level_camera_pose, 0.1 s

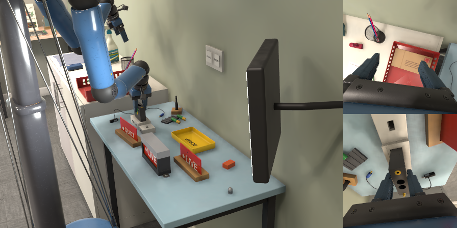R -188 734 1865, -11 95 29, -92 1 -39, 35. L -302 482 2334, 22 90 37, 49 22 -84, 94. Base. Camera 824, -2 38 92, 100 5 0
R453683716489595529408501461035 L424621833522590537549522416094 B500500500

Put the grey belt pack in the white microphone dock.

R453687716489595529408501461026
